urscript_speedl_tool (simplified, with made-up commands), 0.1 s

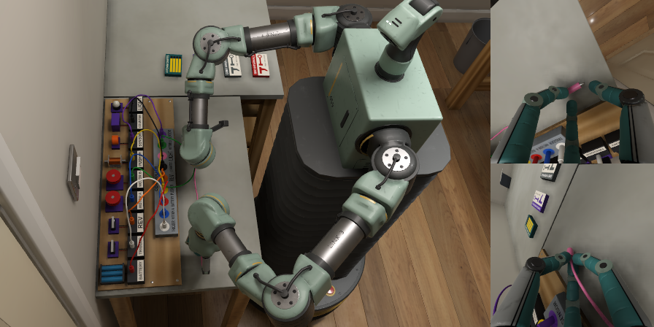R 2 1267 901, -4 62 78, 4 79 -62, 2, tips 0 -11 147, 5 6 147, -7 5 147. L 46 1257 478, 1 100 -4, 7 -4 -100, 29, tips 0 38 147, 13 -8 146, -13 -8 147. Base. Camera 1297, 10 85 52, 99 -12 0

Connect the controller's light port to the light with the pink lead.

right: speedl(in_tool([-0.004, -0.016, -0.044, -0.27, -0.01, 0.00]), a=5)
right: rq_move(255)
right: set_thumb([0.000, 0.024, -0.018])
right: set_index([-0.042, -0.021, -0.023])
right: set_middle([0.040, -0.021, -0.031])
left: speedl(in_tool([0.000, 0.000, 0.000, 0.00, 0.00, 0.00]), a=5)
left: rq_move(202)
left: set_thumb([0.000, 0.000, 0.000])
left: set_index([0.000, 0.000, 0.000])
left: set_middle([0.000, 0.000, 0.000])
set_base([0.000, 0.000, 0.00])
